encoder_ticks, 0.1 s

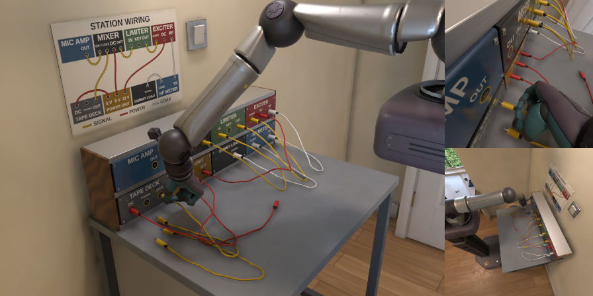R joints -5 90 40 66 85 -60 1, 630 196 32, 40 27 -88, -2 -95 -30, 0, tips 17 38 107, 19 52 108, 7 45 63, -10 43 56, -22 42 51. Torso joints 849. Base. Camera -76 785 594, 61 -68 -41, -76 -65 -3
1991,3070,2508,2796,3020,1364,2059,0,17,38,107,19,52,108,7,45,63,-10,43,56,-22,42,51,849,0,0,2048

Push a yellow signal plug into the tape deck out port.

1990,3074,2512,2774,3026,1363,2040,0,21,60,92,24,32,92,7,45,64,-11,44,56,-22,42,52,849,0,0,2048
